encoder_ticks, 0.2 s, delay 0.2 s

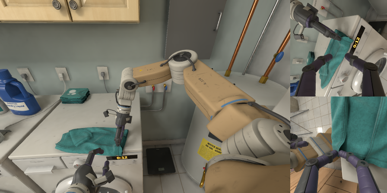R joints 108 36 -120 87 -56 36 -163, 417 -220 40, -15 40 -90, 60 -69 -41, 0, tips 0 -9 144, 0 7 144. L joints 36 4 -69 114 -6 -67 68, 373 -129 74, 59 -65 -48, -62 2 -79, 30, tips 0 23 146, 0 -23 147. Torso joints 458. Base. Head -45 31. Camera 89 -65 499, 60 -60 -52, -70 -71 0
3279,2457,684,3035,1415,2456,194,0,0,-9,144,0,7,144,2456,2092,1263,3346,1979,1291,2825,30,0,23,146,0,-23,147,458,0,0,2048,1540,2406

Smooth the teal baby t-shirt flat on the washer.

3289,2478,681,3064,1406,2433,205,0,0,6,137,0,-15,132,2456,2092,1263,3346,1979,1291,2825,30,0,23,146,0,-23,147,458,0,0,2048,1540,2406
